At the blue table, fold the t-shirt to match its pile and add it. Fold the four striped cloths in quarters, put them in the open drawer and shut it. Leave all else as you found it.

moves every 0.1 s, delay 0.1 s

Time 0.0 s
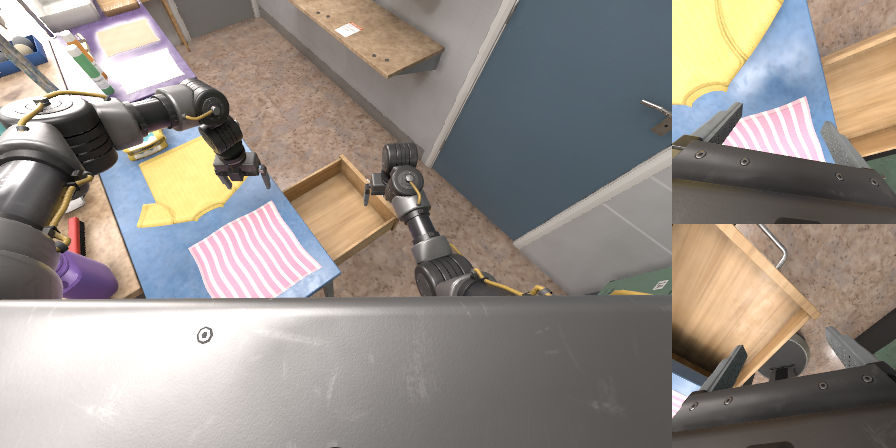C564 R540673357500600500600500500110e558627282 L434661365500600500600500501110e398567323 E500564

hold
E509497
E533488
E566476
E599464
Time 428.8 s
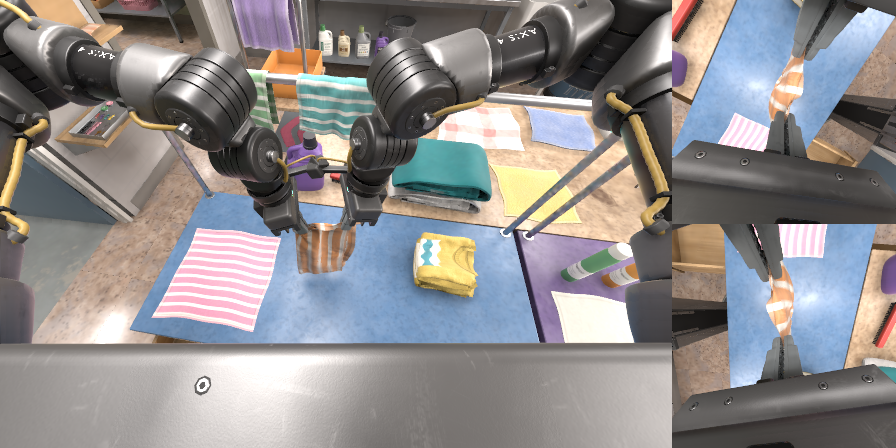C558 R506609320479598497485499599003e580524328 L484609318524597503515500401003e412529329 E500558

B500500562
R499500500 B500500567
B500500570
B500500574
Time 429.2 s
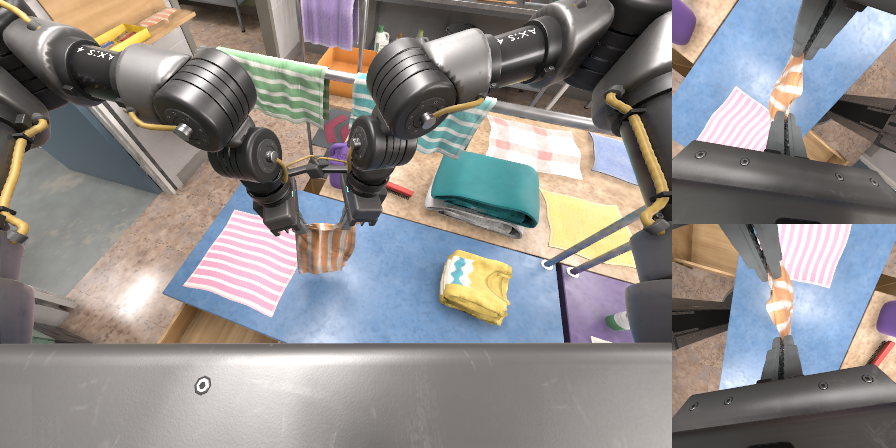C558 R506610320479598497485499599003e581524327 L484609318524597503515500401003e412529330 E500558

B500500578
B500500581
B500500581
B500500583
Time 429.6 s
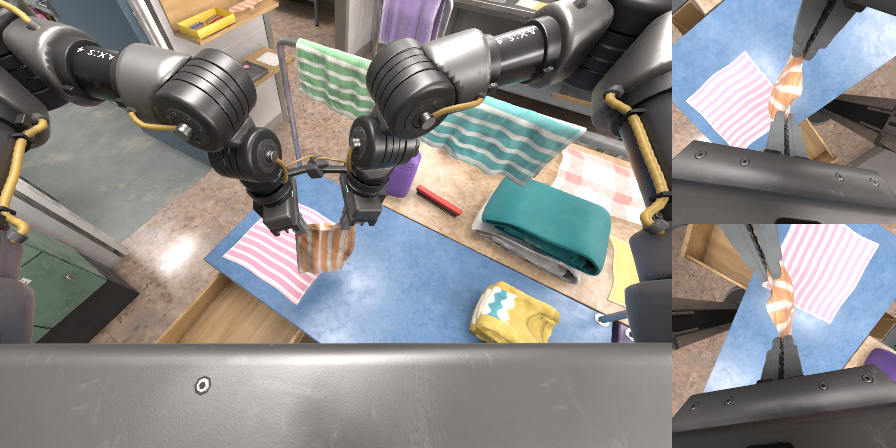C558 R506610320479598497485499599003e581524327 L484609318524597503515500401003e413529330 E500558

B500500584
B500500586
B500500585
B500500583
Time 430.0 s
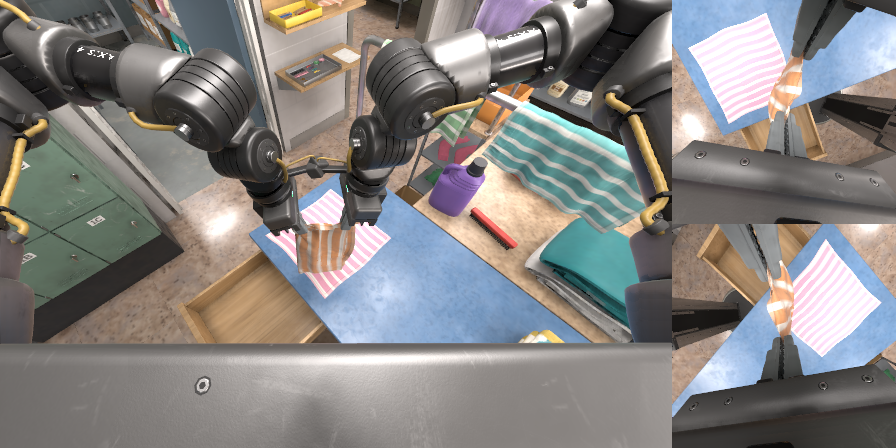C558 R506610320479598497485499599003e581524327 L484609318524597503515500401003e413529330 E500558

B500500582
B500500580
B500500577
B500500573
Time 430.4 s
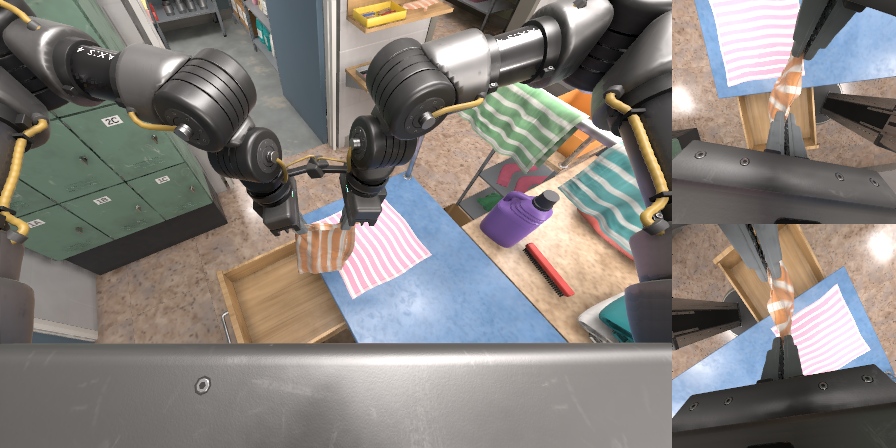C558 R506610320479598497485499599003e581524327 L484609318524597503515500401003e413529330 E500558

B500500569
B500500566
B500500561
B500500555
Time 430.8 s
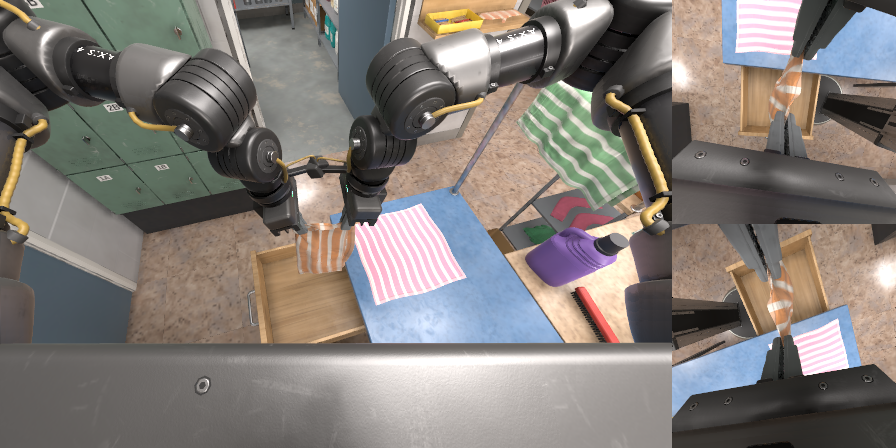C558 R506610320479598497485499599003e581524328 L484609318524597503515500401003e412529330 E500558

B500500549
B500500543
B500500537
R502499500 B500500531
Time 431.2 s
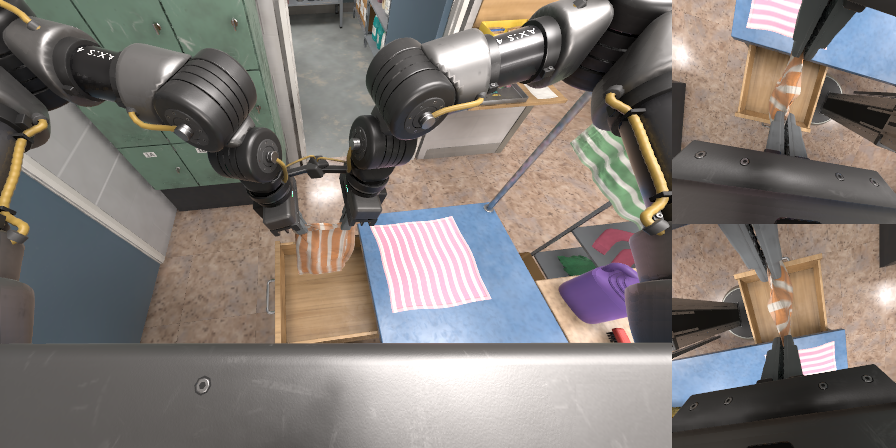C558 R506610320479598497485499599003e580524329 L484609318524597503515500401003e411529329 E500558

L501500500 B500500524
B500500517
L502500500 B500500510
hold
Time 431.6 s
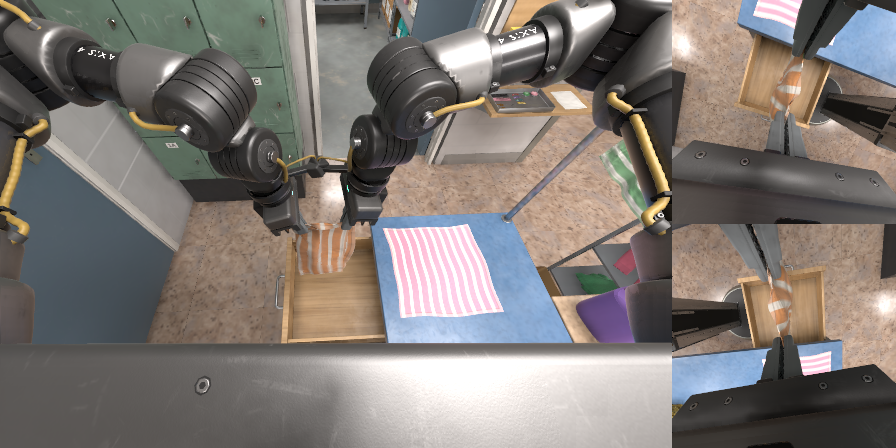C558 R506609320479598497485499599003e579524329 L484609318524597503515500401003e410529328 E500558

hold
hold
R501500499
hold
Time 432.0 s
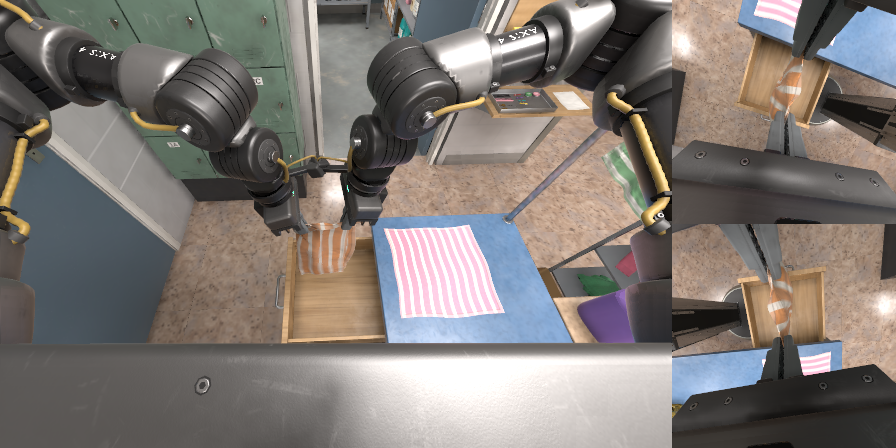C558 R506609320479598497485499599003e578524330 L484609318524597503515500401003e410529328 E500558

hold
hold
R500500500
hold
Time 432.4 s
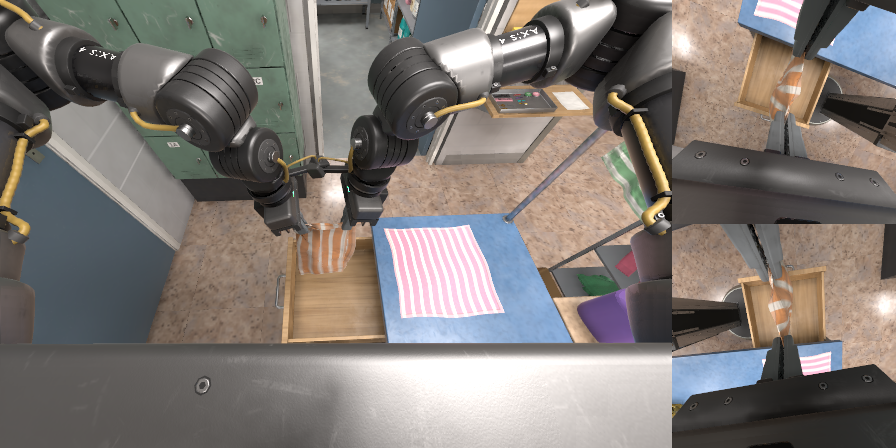C558 R506609320479598497485499599003e579524330 L484609318524597503515500401003e410529328 E500558

hold
hold
hold
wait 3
R499504497 L499504498
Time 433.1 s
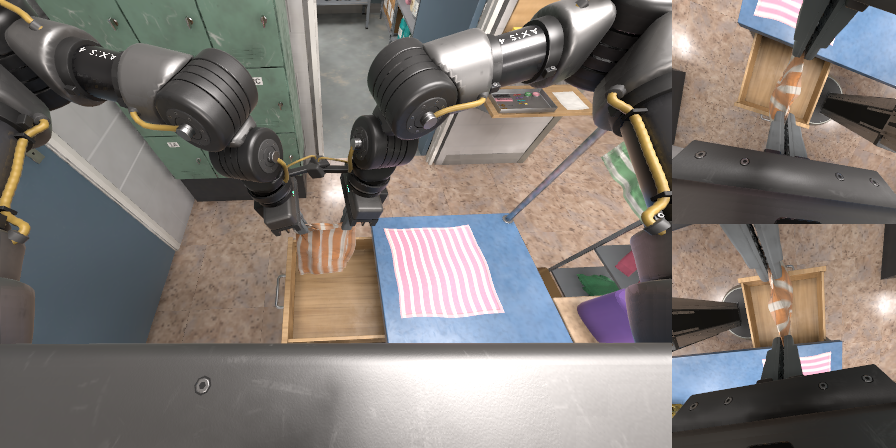C558 R506609320479598497485499599003e579524330 L484609318524597503515500401003e410529328 E500558

R498509495500501499500 L498509496500501501500
R497513494 L497513494
R497513494500502499500 L496513494500502501500
R496514494 L496514495500502501500
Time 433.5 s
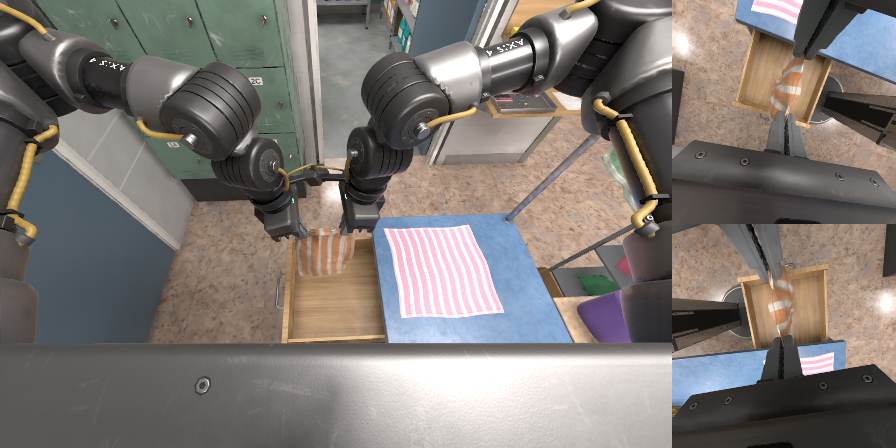C558 R505613318480598498486500599003e577526330 L483613316523597503514500401003e410532328 E500558

R496515494500502499500 L496515496500502501500
R497517495500502499500 L497517496500502501500
R497518495500502499500 L496518496500502502500
R497519496500502499500 L496520496500502502500
